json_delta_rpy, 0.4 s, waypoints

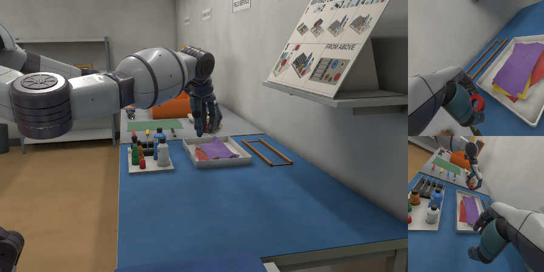R 854 -41 174, 0 1 -100, 39 92 0, 44, tips 21 26 153, 30 90 154, 5 90 154. L 905 430 79, 0 0 -100, -96 29 0, 46, tips 21 -25 154, 30 -90 155, 6 -92 154. Base. Camera 765 -1241 455, 7 97 -25, 100 -8 -2

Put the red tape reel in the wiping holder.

{"right": {"position": {"x": 0.1, "y": 0.0, "z": -0.1}, "thumb": {"thumb_x": 0.1, "thumb_y": -0.3, "thumb_z": 0.0}, "index": {"index_x": 0.0, "index_y": 0.1, "index_z": 0.0}}, "left": {"position": {"x": -19.6, "y": -27.2, "z": 28.8}, "rotation": {"roll": -0.5, "pitch": 0.0, "yaw": -10.2}, "grip": 0.36, "thumb": {"thumb_x": 0.5, "thumb_y": -3.0, "thumb_z": -0.8}, "index": {"index_x": -0.1, "index_y": 1.7, "index_z": -0.2}, "middle": {"middle_x": 0.1, "middle_y": 1.6, "middle_z": -0.3}}}
